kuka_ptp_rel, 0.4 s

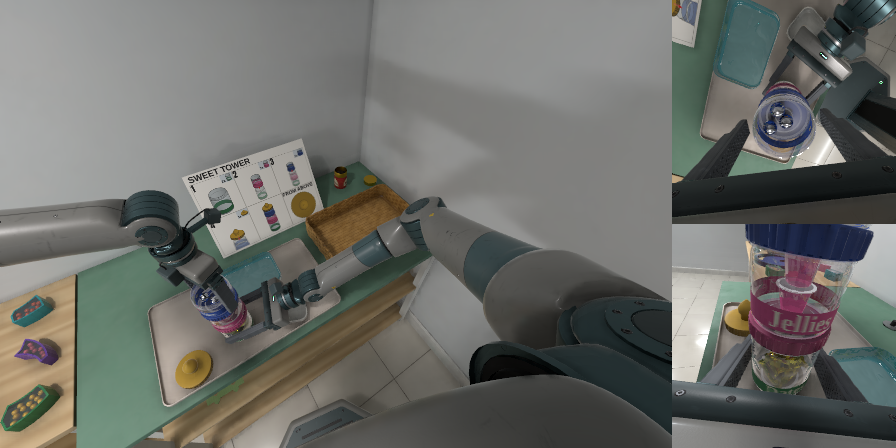R joints 58 20 -114 88 -125 -11 0, 484 151 848, 8 93 -37, 100 -8 0, 82. L joints 88 37 -104 123 81 -78 -142, 483 143 1021, -1 0 -100, -75 -66 1, 108. Torso joints 859. Camera 130 -27 1581, 61 -23 -76, -36 -93 0

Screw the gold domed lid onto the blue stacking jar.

R: PTP_REL {A1 -0.02, A2 0.01, A3 0.07, A4 0.05, A5 0.01, A6 0.10, A7 -0.04}
R: GRIP(72.3)
L: PTP_REL {A1 6.17, A2 4.14, A3 4.46, A4 4.38, A5 8.04, A6 -4.27, A7 10.69}
